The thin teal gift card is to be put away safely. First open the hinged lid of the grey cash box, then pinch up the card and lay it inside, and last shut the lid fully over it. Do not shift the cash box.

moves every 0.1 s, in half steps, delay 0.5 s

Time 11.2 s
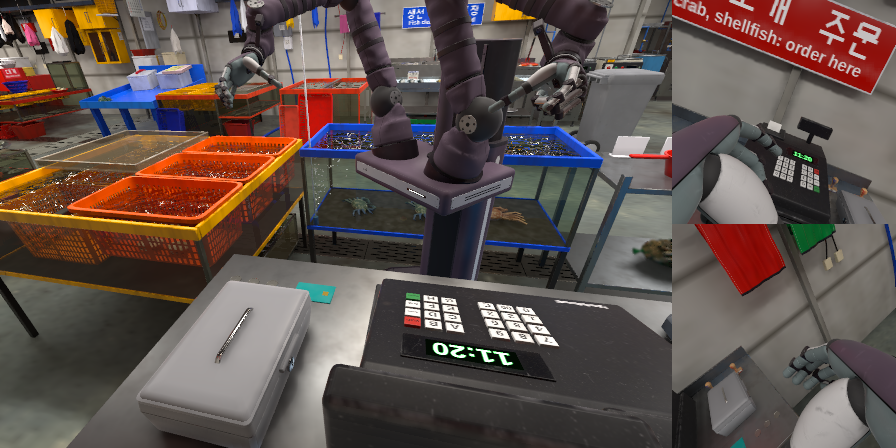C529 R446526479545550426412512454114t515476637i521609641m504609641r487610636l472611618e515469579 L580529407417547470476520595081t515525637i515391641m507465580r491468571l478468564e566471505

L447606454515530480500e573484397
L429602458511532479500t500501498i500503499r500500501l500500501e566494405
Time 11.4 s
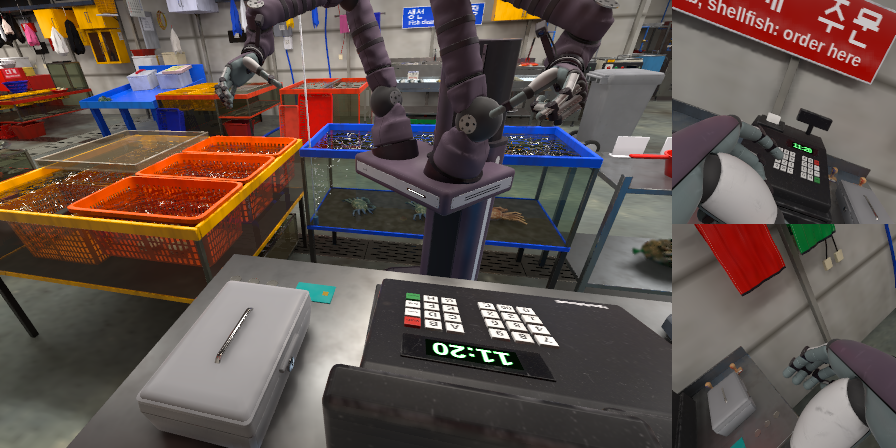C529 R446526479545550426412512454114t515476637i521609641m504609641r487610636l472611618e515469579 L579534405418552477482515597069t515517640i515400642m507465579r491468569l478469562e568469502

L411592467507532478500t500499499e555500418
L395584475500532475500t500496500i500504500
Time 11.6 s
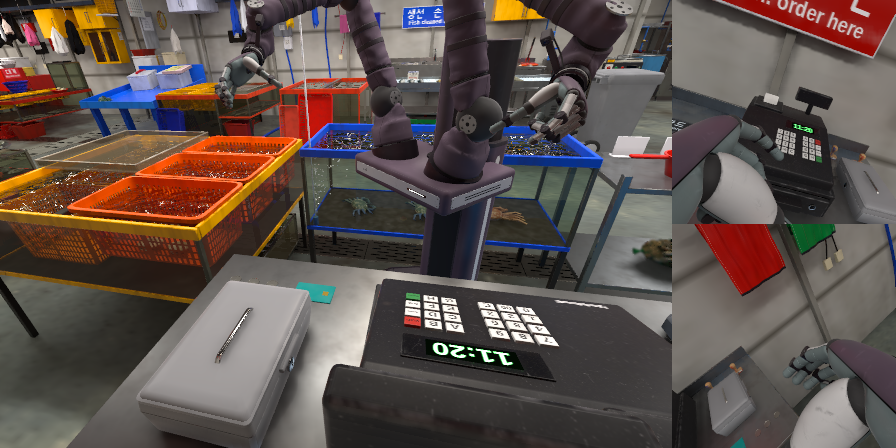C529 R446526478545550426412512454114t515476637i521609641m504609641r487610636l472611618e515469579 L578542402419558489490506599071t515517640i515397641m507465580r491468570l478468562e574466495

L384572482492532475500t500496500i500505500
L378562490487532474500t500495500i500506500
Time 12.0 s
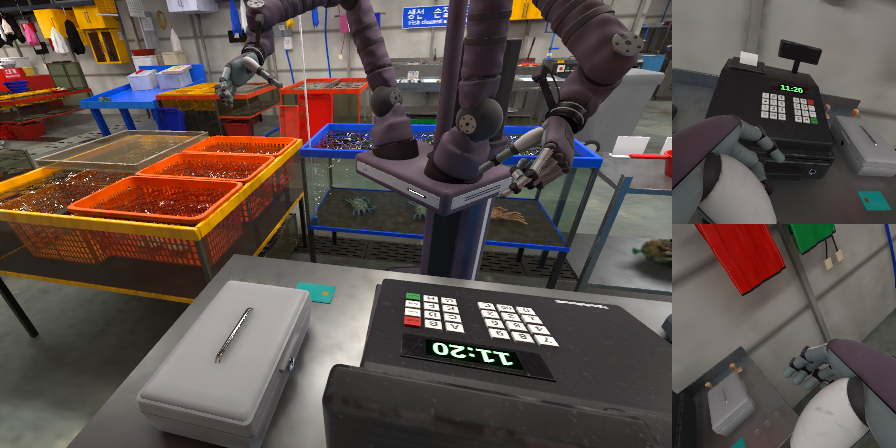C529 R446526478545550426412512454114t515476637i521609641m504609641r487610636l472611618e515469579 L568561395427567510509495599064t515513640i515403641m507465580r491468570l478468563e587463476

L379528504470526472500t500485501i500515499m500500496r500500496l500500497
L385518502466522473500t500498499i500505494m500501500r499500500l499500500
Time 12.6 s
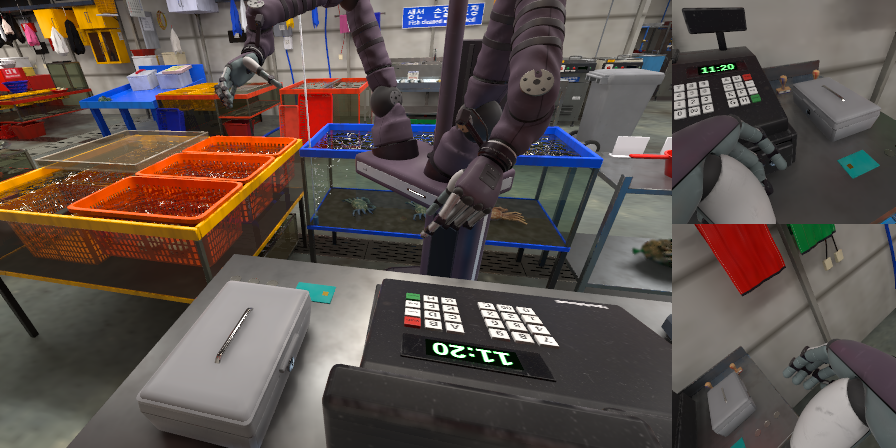C529 R446526478545550426412512454114t515476637i521609641m504609641r487610636l472611618e515469579 L538579392450584521538499593048t515502640i515415640m507465579r492468570l478468562e599465458

Lt500501498r500500501l500500501e509502496
Lt498503496m500500501r500500501l500500501
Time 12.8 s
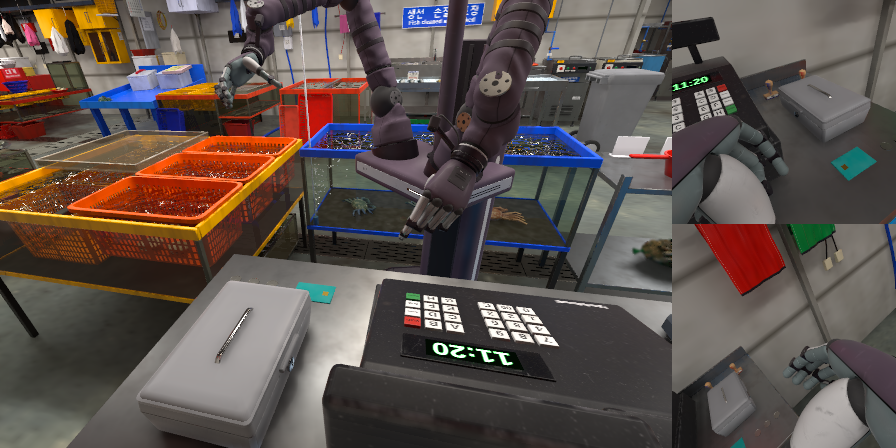C529 R446526478545550426412512454114t515476637i521609641m504609641r487610636l472611618e515469579 L528581391458589516544505590038t515497640i515422636m507465579r491468569l478469562e601466453

L500498502t499501497
hold
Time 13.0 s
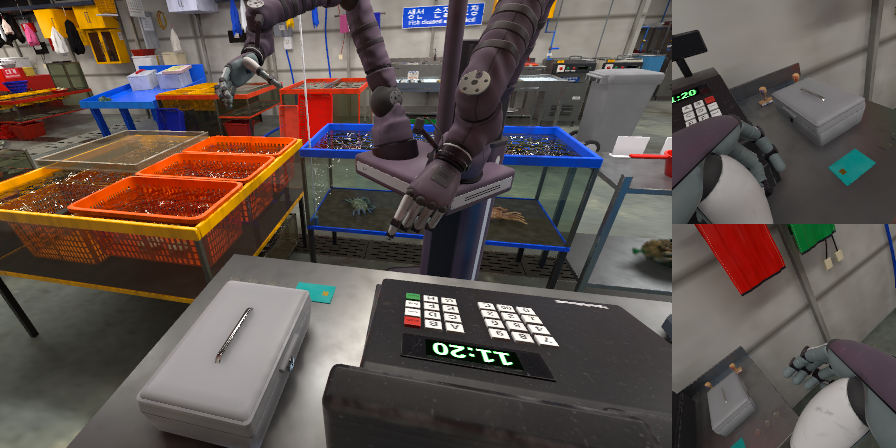C529 R446526478545550426412512454114t515476637i521609641m504609641r487610636l472611618e515469579 L525581391461591513546508588040t516497635i515420634m507465580r491468570l478468563e602467450

Le507502496
L498498499498502499500t500498496i499502497
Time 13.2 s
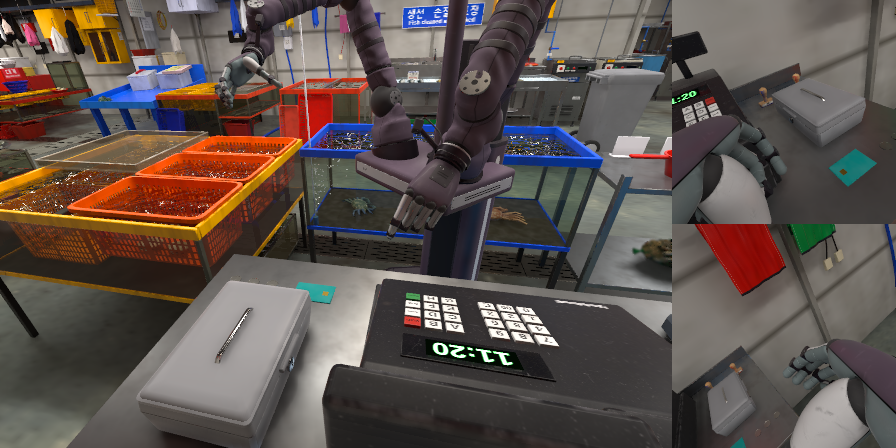C529 R446526478545550426412512454114t515476637i521609641m504609641r487610636l472611618e515469580 L525581391461591512546508588036t516495636i515423634m507465580r491468570l478468562e602467450

L470496495486506493500t500496500i500504500m500500499r500500499l500500499
L441494486472510487500t500498498i500502498m500500499r500501500
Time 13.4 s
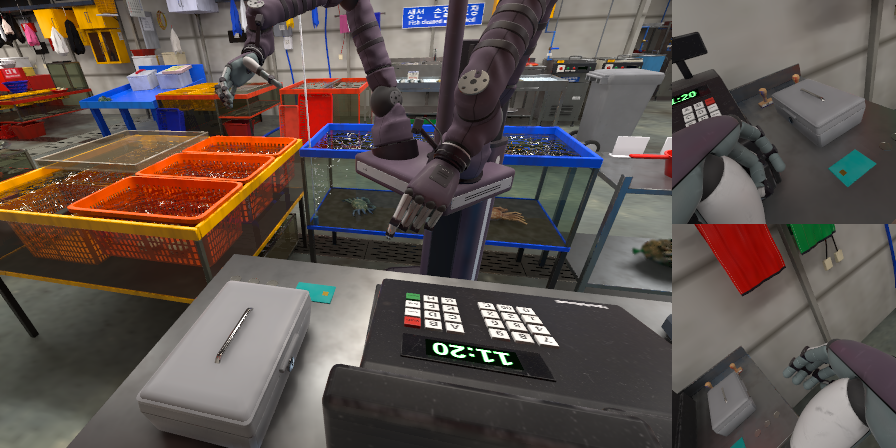C529 R446526478545550426412512454114t515476637i521609641m504609641r487610636l472611618e515469580 L525581391460591512546508588039t515496633i515420633m507465580r491468570l478468563e603468450

L421488475461510485500t500499499m499500500r500501500
L418480463454508489500i500499498m500500501r500500501e474518455
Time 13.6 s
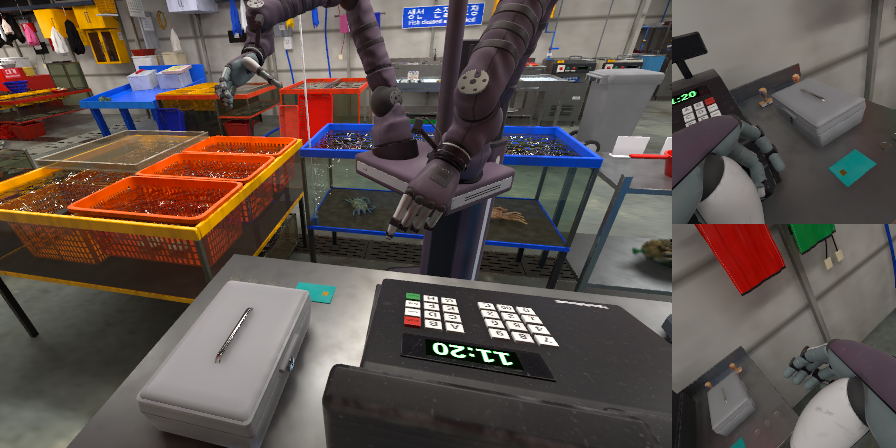C529 R446526478545550426412512454114t515476637i521609641m504609641r487610636l472611618e515469579 L525581391460591512546508588039t515497632i515420633m507465580r491468570l478468563e603468450

L423472447453504493500r500499500l500500501
L428470436451502496500
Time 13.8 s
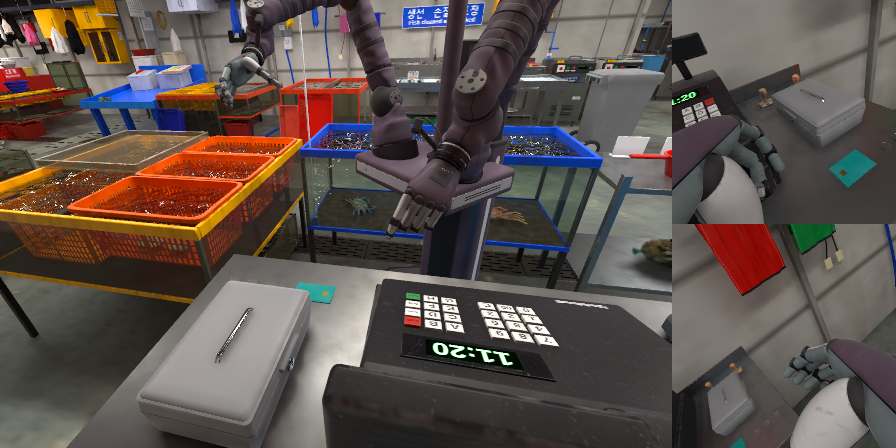C529 R446526478545550426412512454114t515476637i521609641m504609641r487610636l472611618e515469580 L524581391461591512547509588037t515495631i515421631m507465580r491468570l478468563e604468449

L432474420451498500500
L436482409451494502500t500501500
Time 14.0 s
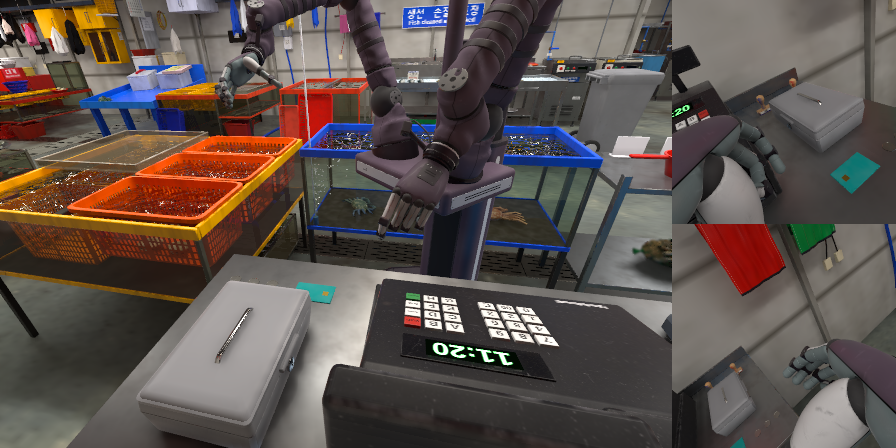C529 R446526478545550426412512454114t515476637i521609641m504609641r487610636l472611618e515469579 L519581389466594505551514585035t515494631i515423631m507465579r491468570l478468562e603469446

L436492405450492507500
L442502403451492508500
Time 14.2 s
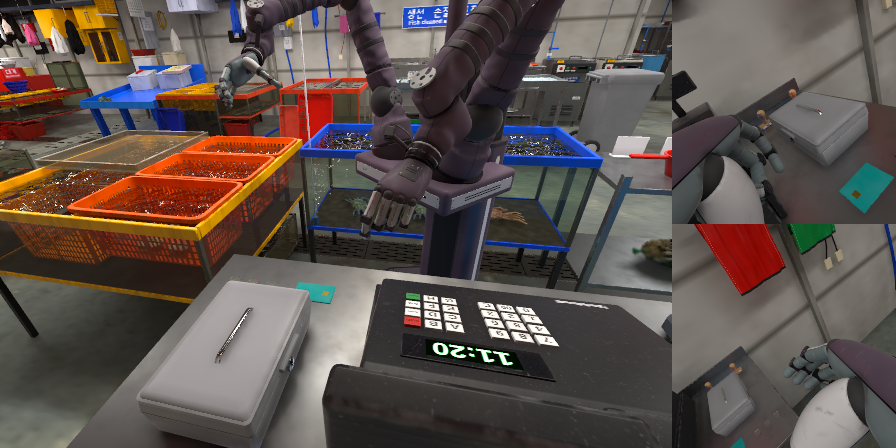C529 R446526478545550426412512454114t515476637i521609641m504609641r487610636l472611618e515469579 L512580385469595493553523581035t515494629i515422630m506465580r491468570l478468562e601471442

L448514408451492510500
L453520413452490514500
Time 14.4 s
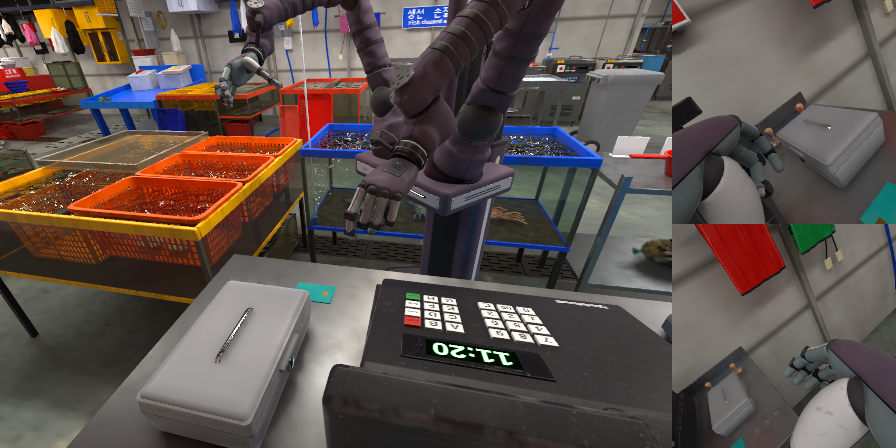C529 R446526478545550426412512454114t515476637i521609641m504609641r487610636l472611618e515469580 L506577378471593480554534577035t515494629i515422630m507465580r491468570l478468563e598473438

L457526422453490516500
L462524433456490515500e447592429
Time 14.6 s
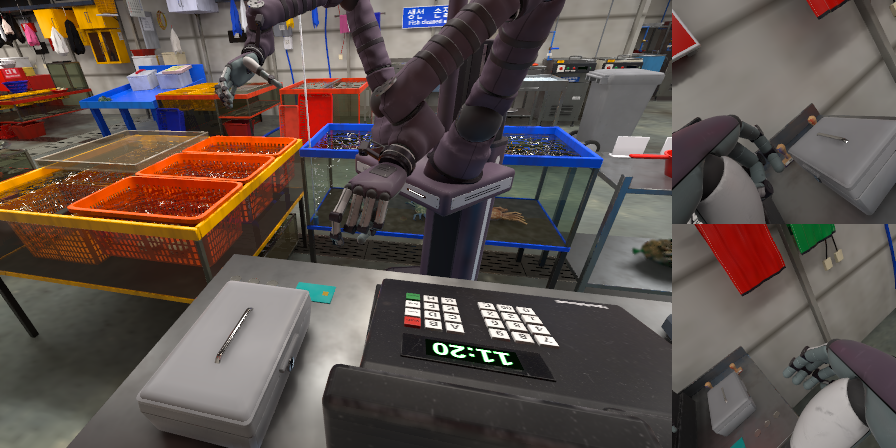C529 R446526478545550426412512454114t515476637i521609641m504609641r487610636l472611618e515469580 L501576371471591469553542573035t515494629i515422630m507465580r491468570l478468563e595476432

L477518456469494510500
hold
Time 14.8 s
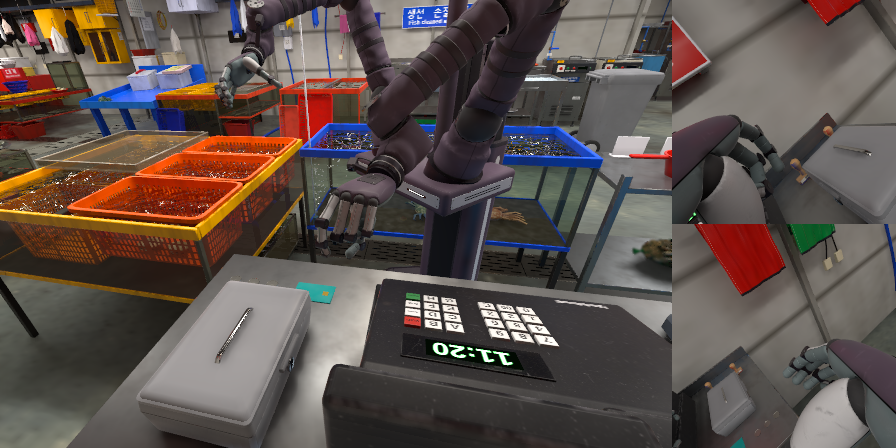C529 R446526478545550426412512454114t515476637i521609641m504609641r487610636l472611618e515469580 L495576360470583453550556566036t515494629i515422630m507465580r491468570l478468563e590481425

hold
hold
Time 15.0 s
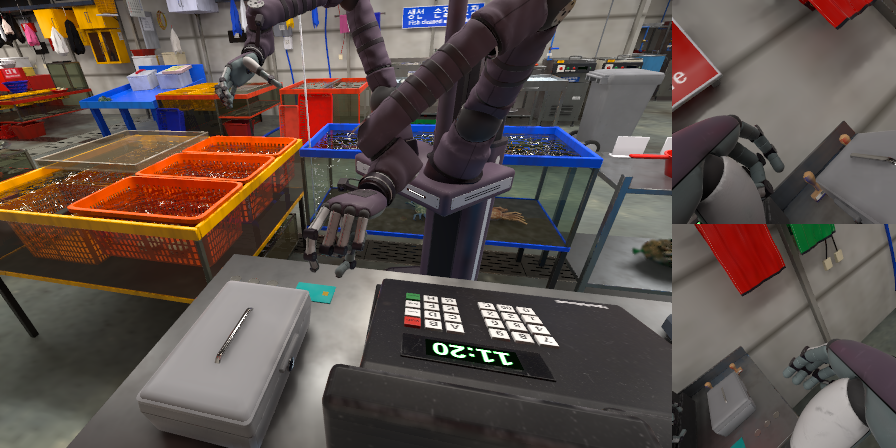C529 R446526478545550426412512454114t515476637i521609641m504609641r487610636l472611618e515469580 L490577351468574441546567559036t515494629i515422630m507465580r491468570l478468563e585487417

hold
hold
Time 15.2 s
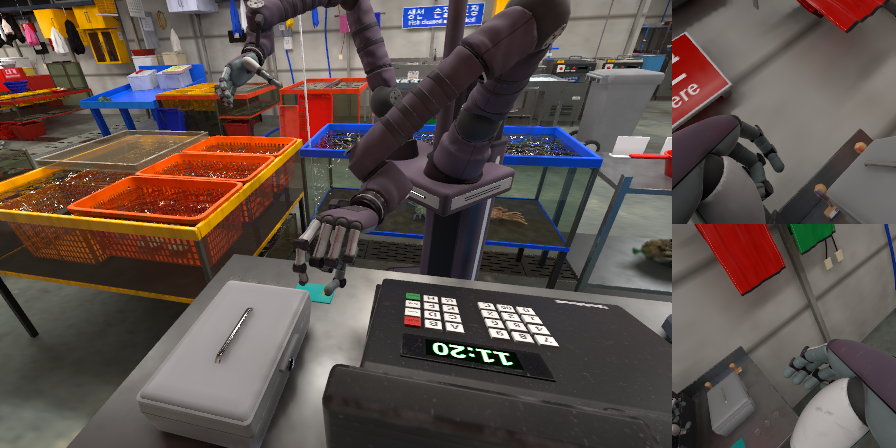C529 R446526478545550426412512454114t515476637i521609641m504609641r487610636l472611618e515469580 L487579345467565431542575551036t515494629i515422630m507465580r491468570l478468563e580495411

hold
L502496501
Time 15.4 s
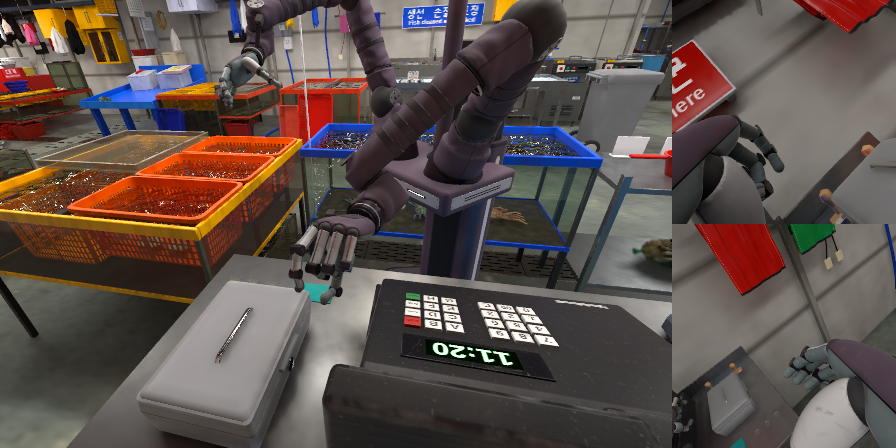C529 R446526478545550426412512454114t515476637i521609641m504609641r487610636l472611618e515469580 L486580343467562429541578548036t515494629i515422630m507465580r491468570l478468563e579499408

hold
L502496501
L502496501
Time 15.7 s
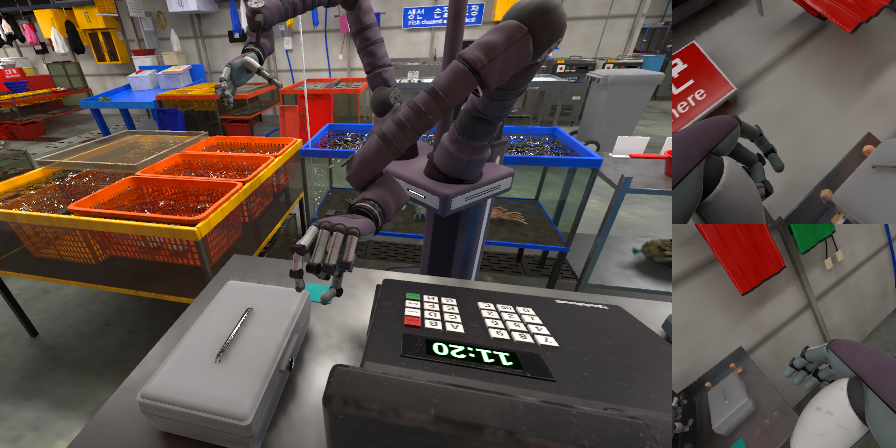C529 R446526478545550426412512454114t515476637i521609641m504609641r487610636l472611618e515469580 L486580343467561428540578548036t515494629i515422630m507465580r491468570l478468563e578500408

hold
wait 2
Le490498502
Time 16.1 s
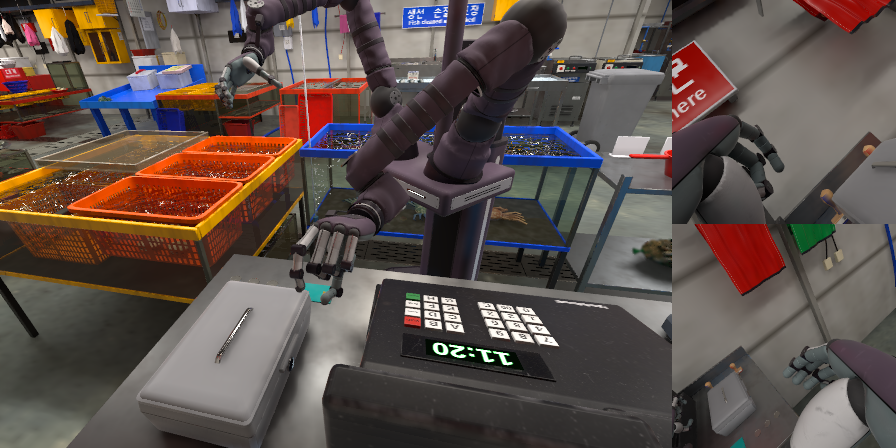C529 R446526478545550426412512454114t515476637i521609641m504609641r487610636l472611618e515469580 L486580343467561428540578548036t515494629i515422630m507465580r491468570l478468563e579500408

Le475488515
Le463480524
Le455476532
Le455478532
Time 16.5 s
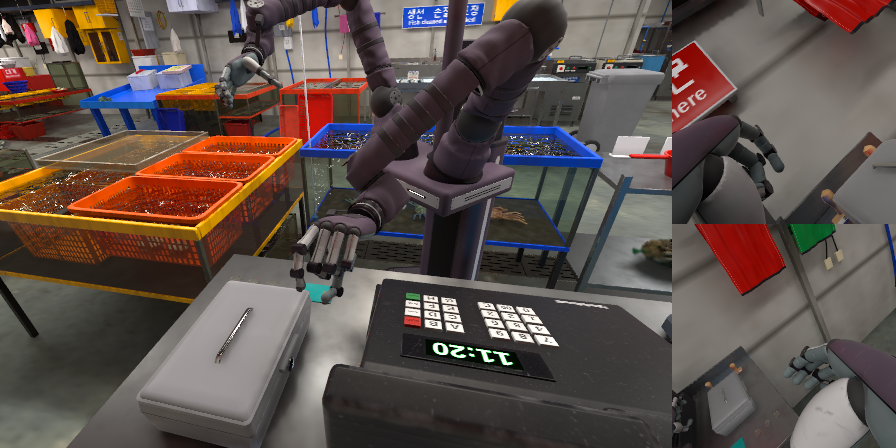C529 R446526478545550426412512454114t515476637i521609641m504609641r487610636l472611618e515469580 L486579343467561428540578548036t515494629i515422630m507465580r491468570l478468563e579499408

Le453480535
Le453482535
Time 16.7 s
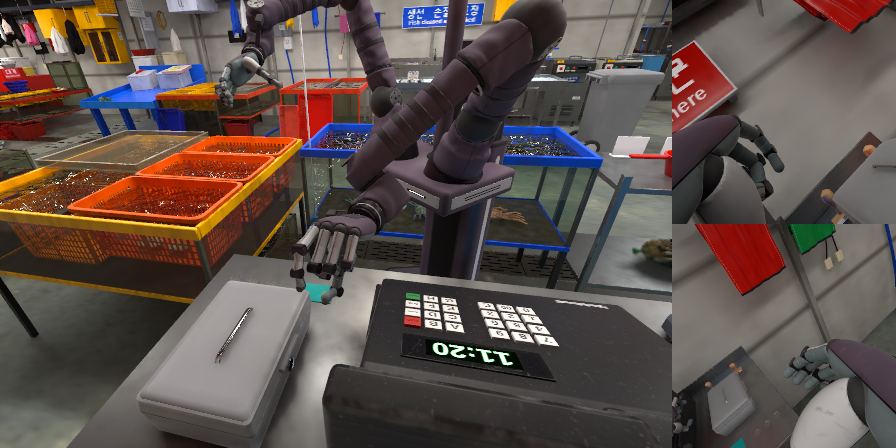C529 R446526478545550426412512454114t515476637i521609641m504609641r487610636l472611618e515469580 L487579343467561428540578548036t515494629i515422630m507465580r491468570l478468563e578499408

Le454484537
Le454488537
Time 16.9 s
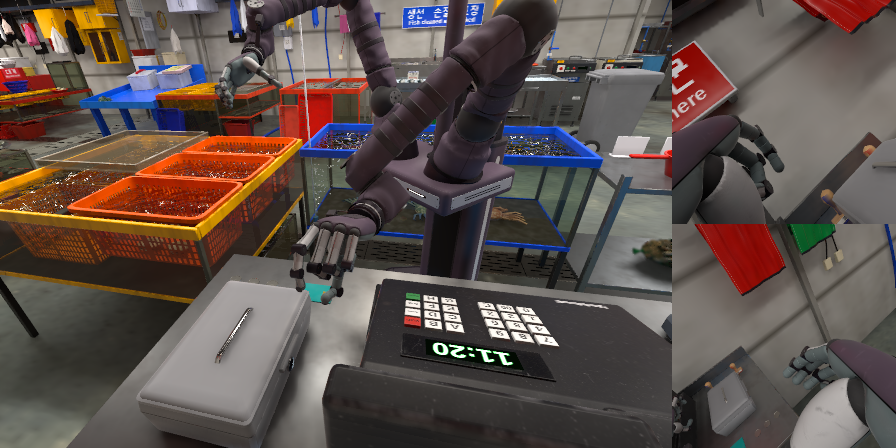C529 R446526478545550426412512454114t515476637i521609641m504609641r487610636l472611618e515469580 L486579343467561429540578548036t515494629i515422630m507465580r491468570l478468563e576497410

Le454490537
Le452492537
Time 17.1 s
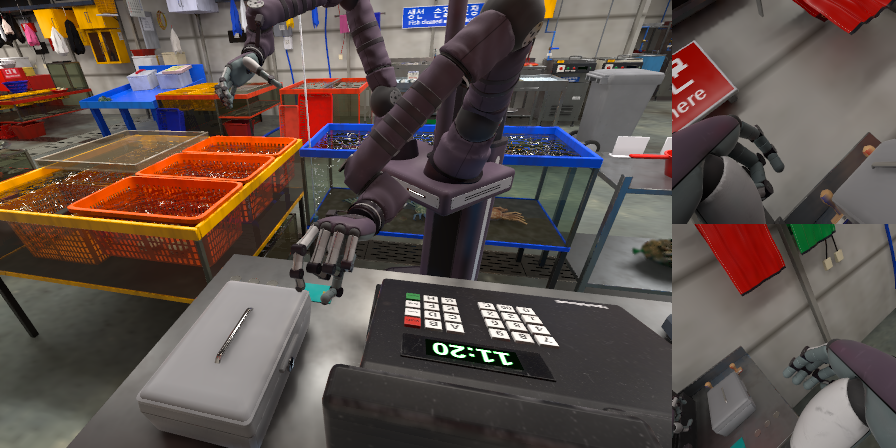C529 R446526478545550426412512454114t515476637i521609641m504609641r487610636l472611618e515469580 L486580343467561429540578548036t515494629i515422630m507465580r491468570l478468563e572495413

L500504500e451498533
L490528492e446522514
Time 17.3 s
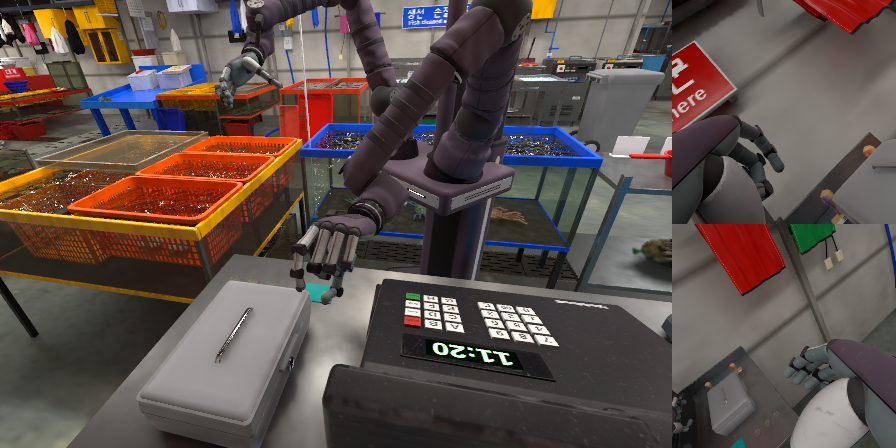C529 R446526478545550426412512454114t515476637i521609641m504609641r487610636l472611618e515469580 L486579343466561429540578548036t515494629i515422630m507465580r491468570l478468563e568493416

L478556485e442548490
L469578475498498500500
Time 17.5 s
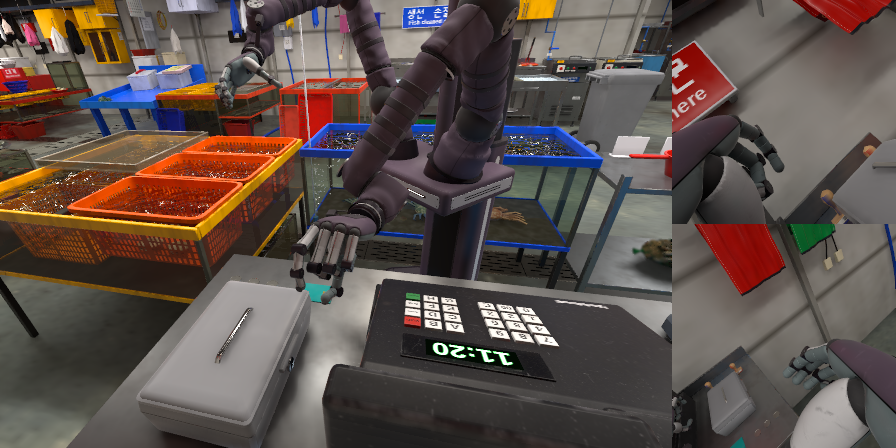C529 R446526478545550426412512454114t515476637i521609641m504609641r487610636l472611618e515469580 L486579343466561429540578548036t515494629i515422630m507465580r491468570l478468563e564492420

L464586472
L462578473
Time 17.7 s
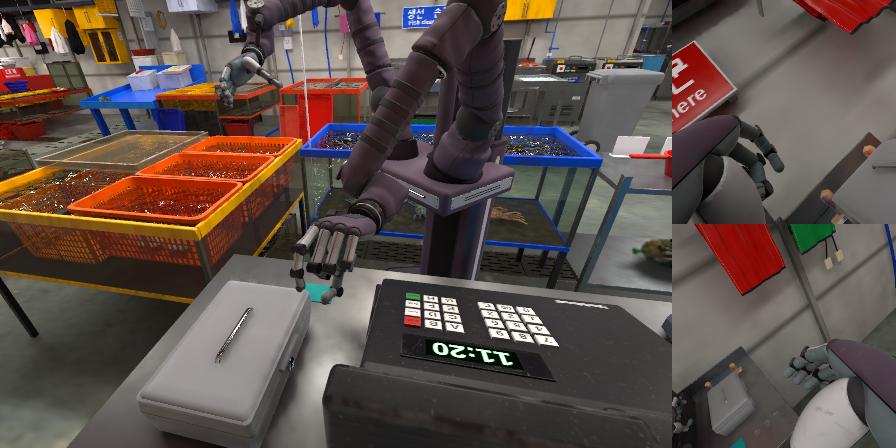C529 R446526478545550426412512454114t515476637i521609641m504609641r487610636l472611618e515469580 L486579343466561429540578548036t515494629i515422630m507465580r491468570l478468563e560491423

L461558475
L466532480
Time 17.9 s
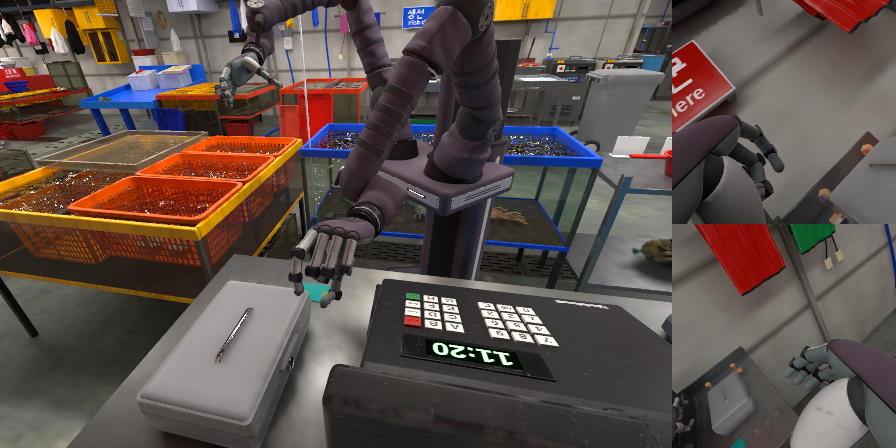C529 R446526479545550426412512454114t515476637i521609641m504609641r487610636l472611618e515469580 L486581343466561429540578548036t515494629i515422630m507465580r491468570l478468563e556491425

L474510486500502498500
L482488494500506492500
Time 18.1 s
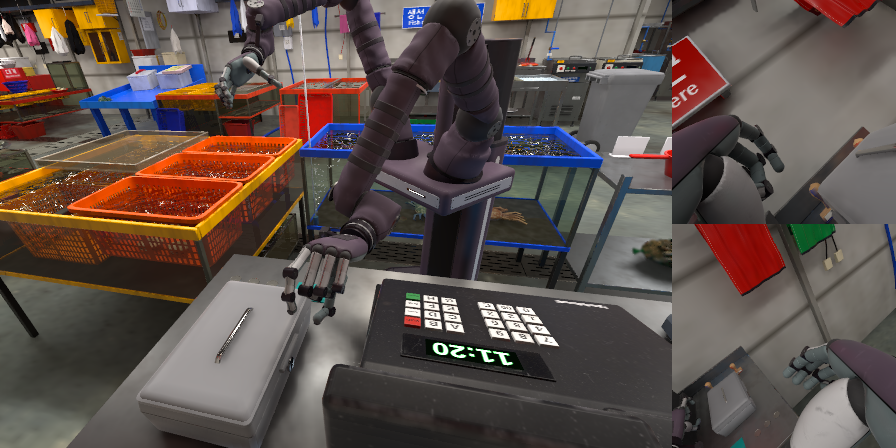C529 R446526478545550426412512454114t515476637i521609641m504609641r487610636l472611618e515469580 L482589340467561428540578548036t515494629i515422630m507465580r491468570l478468563e550497423

L487472499498510484500
L486454503497514474500
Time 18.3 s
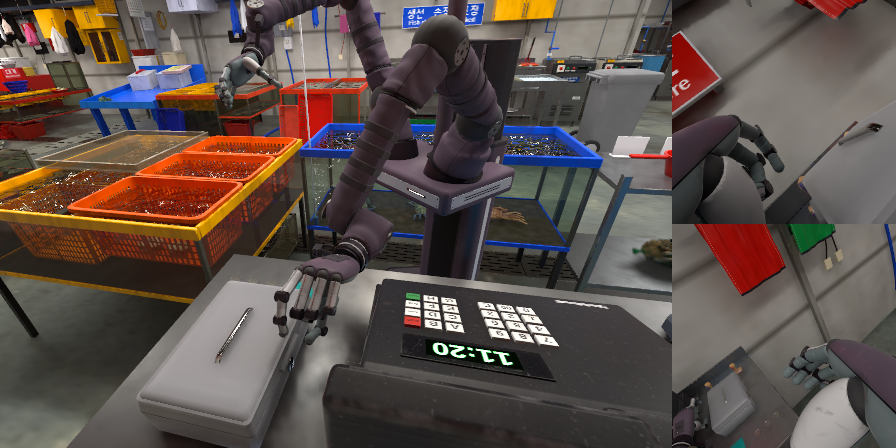C529 R446526478545550426412512454114t515476637i521609641m504609641r487610636l472611618e515468580 L479596337467561428540578548036t515494629i515422630m507465580r491468570l478468563e545504420

L485442506496518468500
L479434507496522462500t500498499
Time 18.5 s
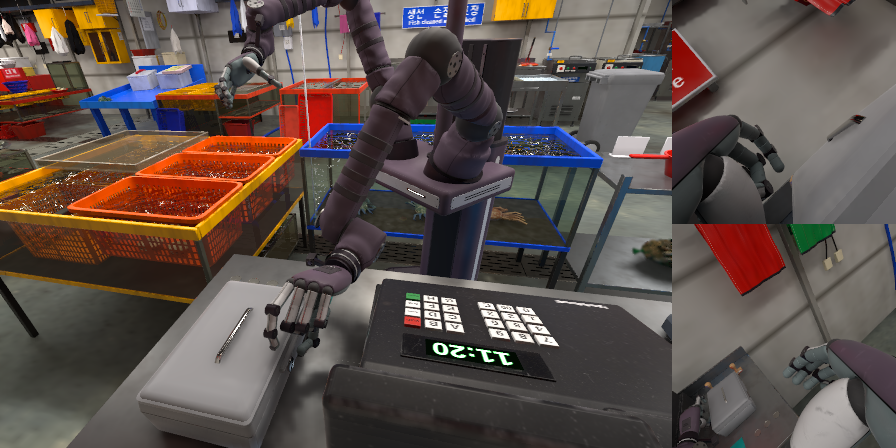C529 R446526478545550426412512454114t515476637i521609641m504609641r487610636l472611618e515468580 L476599336467561428540578548036t515494629i515422630m507465580r491468570l478468563e543509419

L478438510496522460500
L472442511498524459500
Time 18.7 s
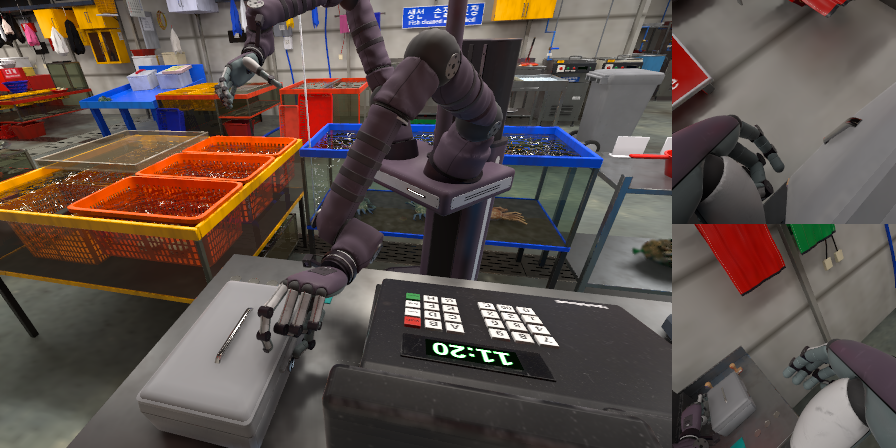C529 R446526478545550426412512454114t515476637i521609641m504609641r487610636l472611618e515468580 L474598335467562429543577547036t515495629i515422630m507465580r491468570l478468563e542509419

L470444512498524459500t500498499
L469448514498524459500
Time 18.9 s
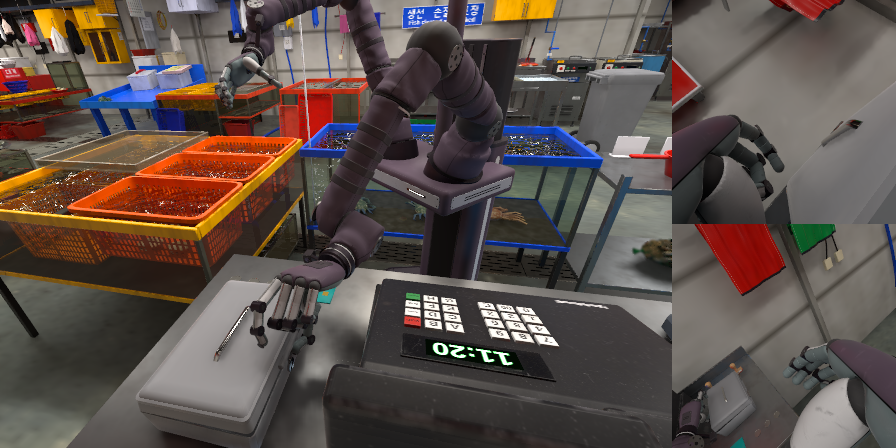C529 R446526478545550426412512454114t515476637i521609641m504609641r487610636l472611618e515468580 L473595335470564429551574544037t515496630i515422630m507465580r491468570l478468563e543506421

L465450515496522460500
L463454516495522458500
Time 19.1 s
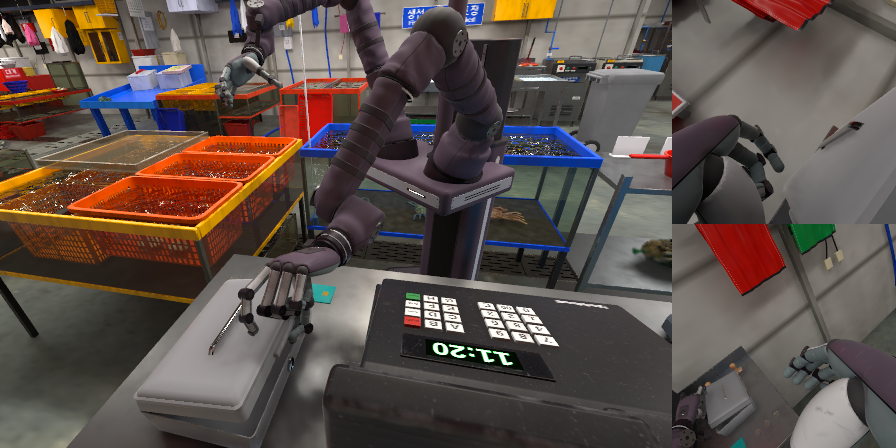C529 R446526478545550426412512454114t515476637i521609641m504609641r487610636l472611618e515468580 L471590335473566430563567539037t515495629i515422630m507465580r491468570l478468563e545501423

L461456516495522458500
L459458519496524460500t500499500
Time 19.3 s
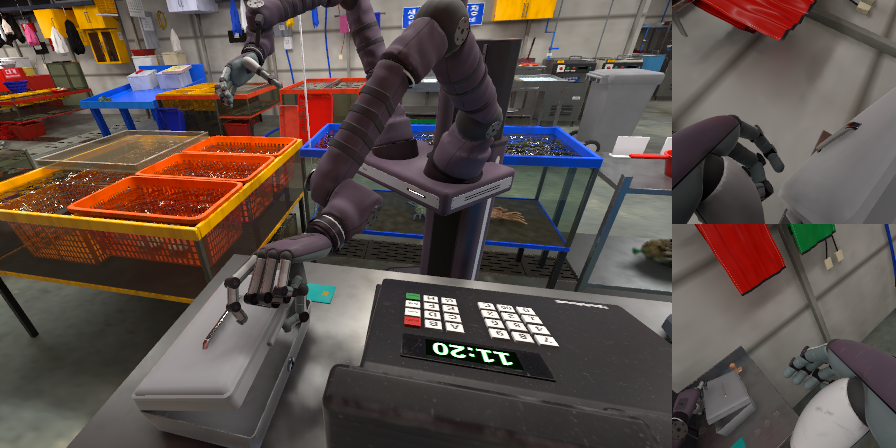C529 R446526478545550426412512454114t515476637i521609641m504609641r487610636l472611618e515468580 L469585336476569432573559534036t515495629i515422630m507465580r491468570l478468563e546497426

L457460519496524460500
L455464520498522459500
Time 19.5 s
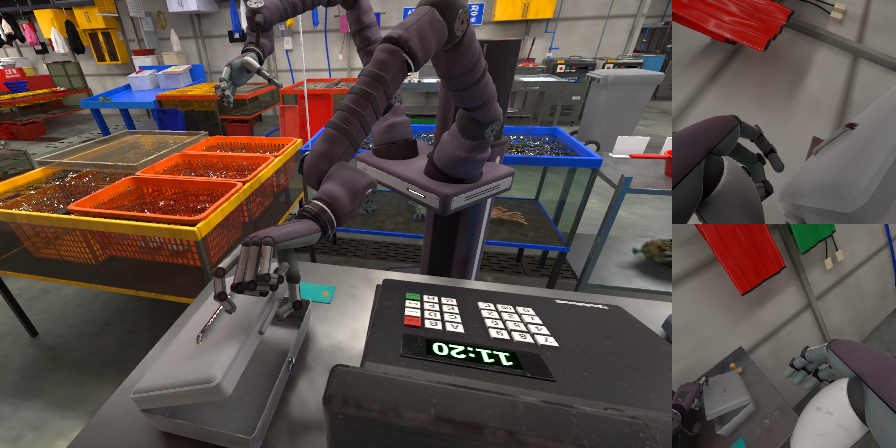C529 R446526478545550426412512454114t515476637i521609641m504609641r487610636l472611618e515468580 L466581337480571433582549528036t515494628i515422630m507465580r491468570l478468563e547494429

L452466523495522458500
L453470524495522458500t500499500
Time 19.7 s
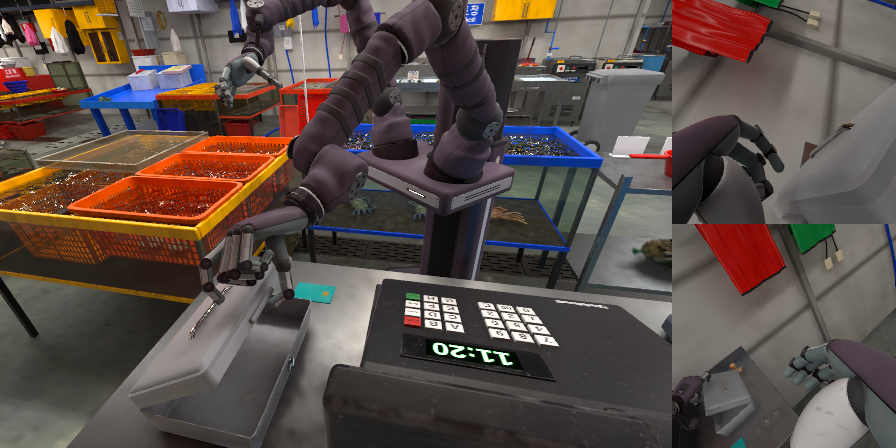C529 R446526478545550426412512454114t515476637i521609641m504609641r487610636l472611618e515468580 L463577339485572433590539521036t515494628i515422630m507465580r491468570l478468563e545492433

L451472525496520462500
L443468529497514472500
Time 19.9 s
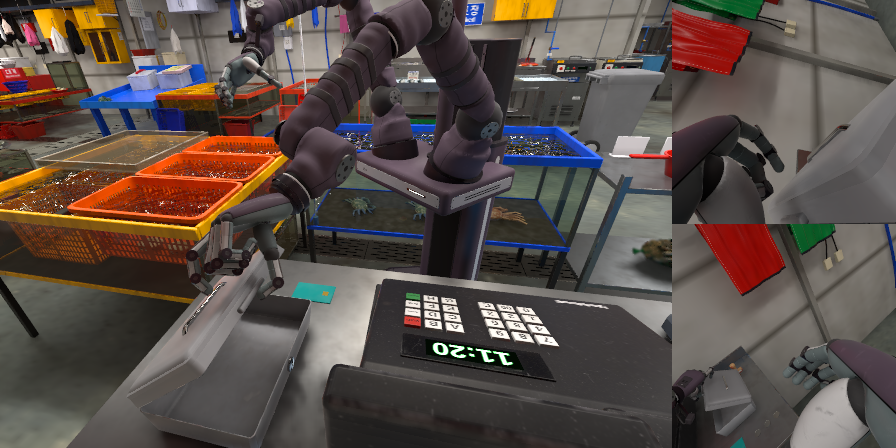C529 R446526478545550426412512454114t515476637i521609641m504609641r487610636l472611618e515468580 L459574340489573433595527514036t515494628i515422630m507465580r491468570l478468563e542491437

L432468534497506482500t500500501
L426476544497502486500
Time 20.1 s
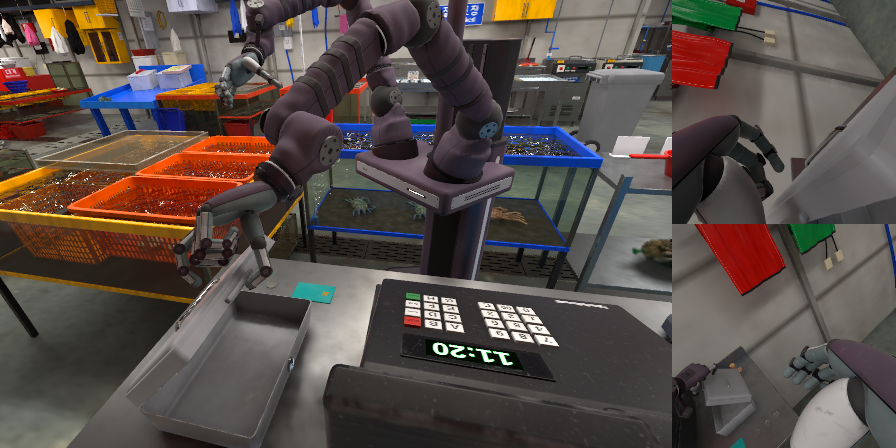C529 R446526478545550426412512454114t515476637i521609641m504609641r487610636l472611618e515468580 L455571341493574433599515507035t515494629i515422630m507465580r491468570l478468563e538493441

L428492551497500488500
L433508552497500488500
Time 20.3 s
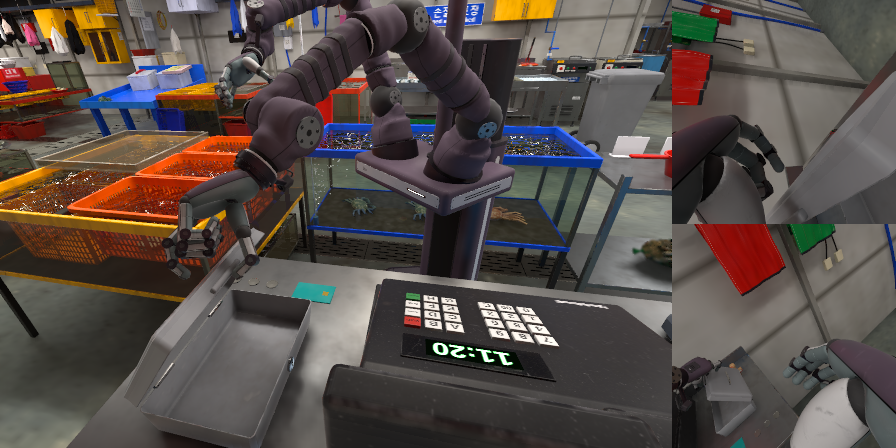C529 R446526479545550426412512454114t515476637i521609641m504609641r487610636l472611618e515468580 L451569344498573432600502500035t515494629i515422630m507465580r491468570l478468563e533495445

L436516549498500490500
L442520542496500493500
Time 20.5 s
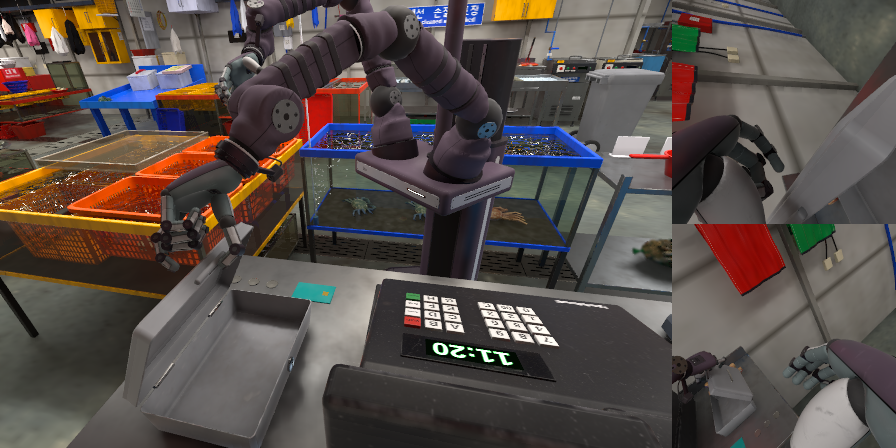C529 R446526479545550426412512454114t515476637i521609641m504609641r487610636l472611618e515468580 L446566346502573432600494496035t515494629i515422630m507465580r491468570l478468563e529498446

L454520530497500495500t500500499
L473514517
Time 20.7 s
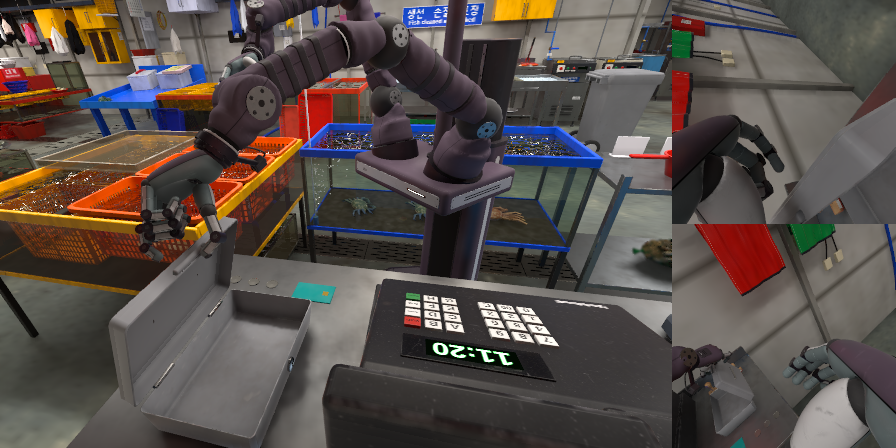C529 R446526479545550426412512454114t515476637i521609641m504609641r487610636l472611618e515468580 L439564350504572431599490495036t515494629i515422630m507465580r491468570l478468563e525502449

L491506506500500498500
hold
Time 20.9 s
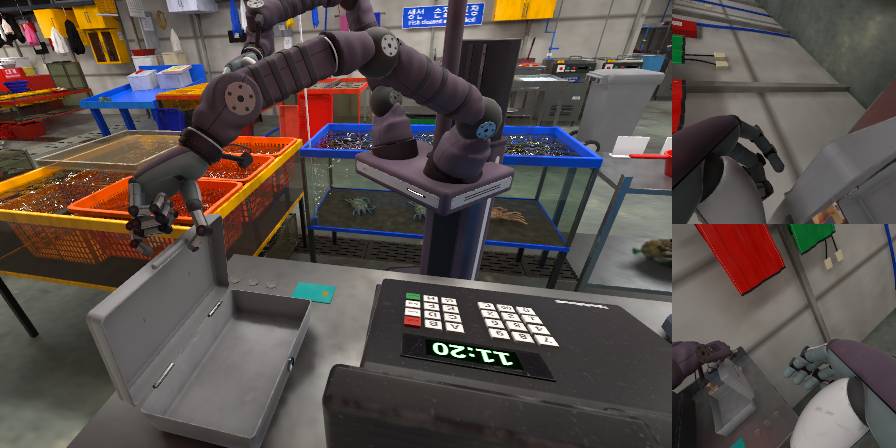C529 R445526479545550426412512454114t515476637i521609641m504609641r487610636l472611618e515468580 L433565354507572431599486495035t515494630i515422630m507465580r491468570l478468563e521507452

L502498501
hold
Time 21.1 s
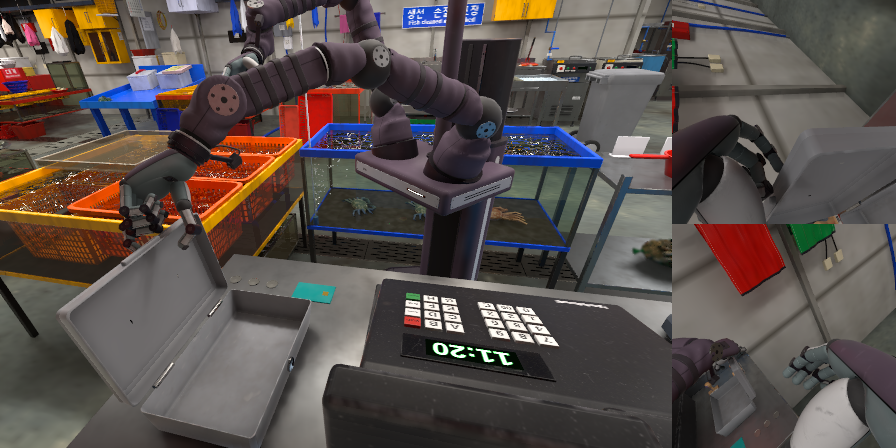C529 R445526479545550426412512454114t515476637i521609641m504609641r487610636l472611618e515468580 L429566357508571430599484496035t515494630i515422630m507465580r491468570l478468563e517513453

L502492501
L499472502
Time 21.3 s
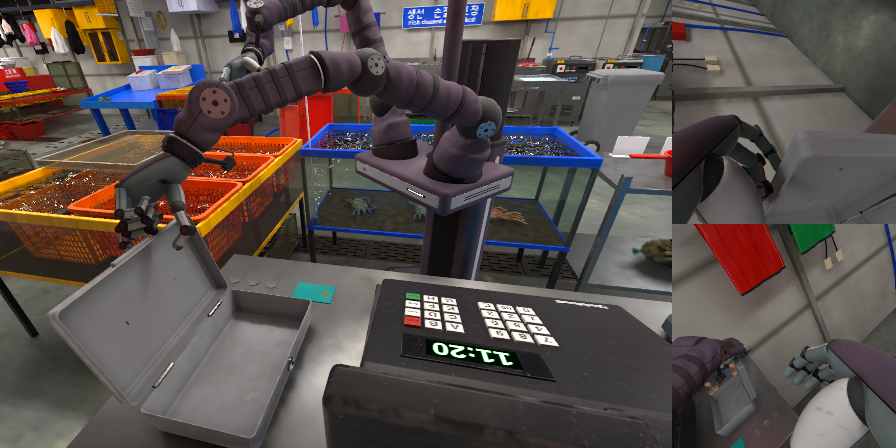C529 R445526479545550426412512454114t515476637i521609641m504609641r487610636l472611618e515468580 L426568359509571430598483496035t515494629i515421630m507465580r491468570l478468563e515517453

L499452502500498502500
L512442507506492507500
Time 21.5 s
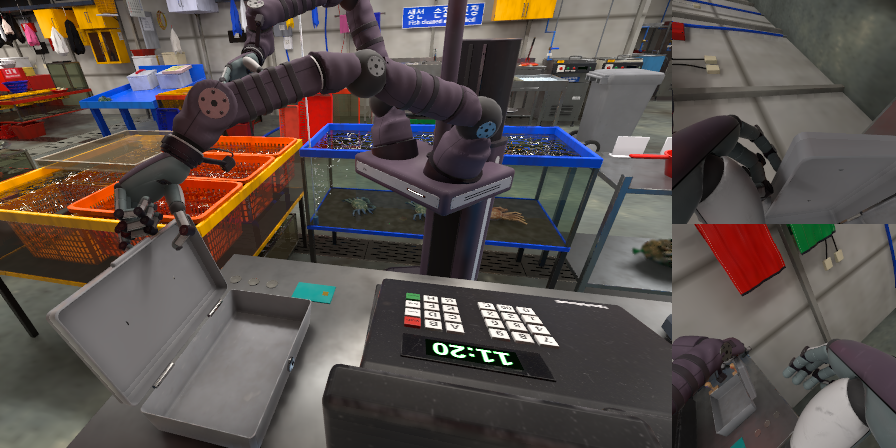C529 R446526479545550426412512454114t515476637i521609641m504609641r487610636l472611618e515468580 L425568359510571430598482496035t515494629i515422630m507465580r491468570l478468563e515517453

L535448510511484510500
L557464514517476516500
L572482517519470520500
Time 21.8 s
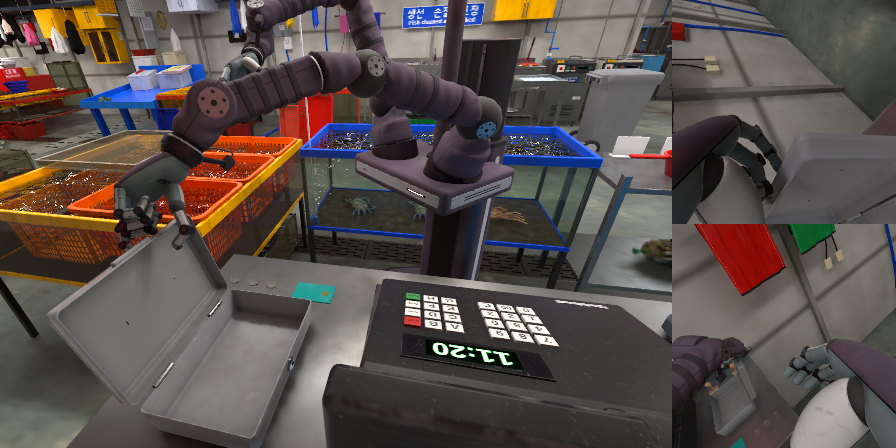C529 R445526479545550426412512454114t515476637i521609641m504609641r487610636l472611618e515468580 L425568359510571430598482496035t515494629i515422630m507465580r491468570l478468563e515517453

L581496517522468521500
L585502518522466521500
